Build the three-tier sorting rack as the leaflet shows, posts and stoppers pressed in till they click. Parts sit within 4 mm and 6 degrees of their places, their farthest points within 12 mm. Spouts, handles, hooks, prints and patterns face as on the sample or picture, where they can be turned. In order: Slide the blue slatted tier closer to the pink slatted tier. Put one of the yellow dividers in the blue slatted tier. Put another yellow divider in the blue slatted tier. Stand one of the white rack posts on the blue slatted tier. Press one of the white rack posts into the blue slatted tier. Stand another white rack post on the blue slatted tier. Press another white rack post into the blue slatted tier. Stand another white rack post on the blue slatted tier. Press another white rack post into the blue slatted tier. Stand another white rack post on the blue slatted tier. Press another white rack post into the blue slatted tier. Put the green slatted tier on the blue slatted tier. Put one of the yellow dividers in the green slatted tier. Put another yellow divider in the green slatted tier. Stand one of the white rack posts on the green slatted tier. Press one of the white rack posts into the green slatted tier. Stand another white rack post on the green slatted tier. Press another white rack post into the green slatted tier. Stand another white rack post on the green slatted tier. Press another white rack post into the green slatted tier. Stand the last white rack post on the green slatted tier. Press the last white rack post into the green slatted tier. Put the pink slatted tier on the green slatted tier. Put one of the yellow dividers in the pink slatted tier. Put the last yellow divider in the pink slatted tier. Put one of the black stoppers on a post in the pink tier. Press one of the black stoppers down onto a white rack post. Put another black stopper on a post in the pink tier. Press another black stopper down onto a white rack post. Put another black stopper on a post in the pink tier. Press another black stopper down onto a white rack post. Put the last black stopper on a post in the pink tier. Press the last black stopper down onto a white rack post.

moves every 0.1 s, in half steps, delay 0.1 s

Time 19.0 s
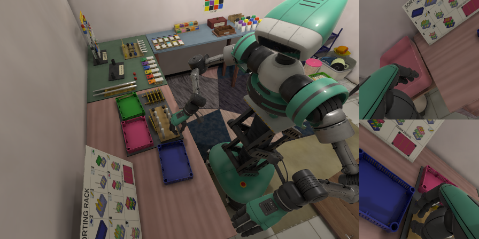C549 R488694402499600500403499477010t515534624i524559625m507559625r490541564l478539558e520653492 L550665289500600501594500534096t515512623i521394624m504394625r487393622l472396602e645658308

R441478588
R439494593499496502500e529466577
R437498593499496502500r500499501e532464574
R436498595499496502500
